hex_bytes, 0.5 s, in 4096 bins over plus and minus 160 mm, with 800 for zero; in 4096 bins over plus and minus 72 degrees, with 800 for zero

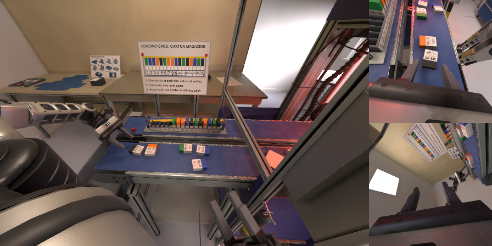R 90 319 111, -41 -26 88, -47 88 4, 57. L -269 419 399, 74 64 -22, -28 0 -96, 56. Base. Head 36 38. Camera 1373, 0 61 79, 100 0 0

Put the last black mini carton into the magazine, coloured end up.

8008008008008008007B47637FD9B880D8007F67DA800800800800800
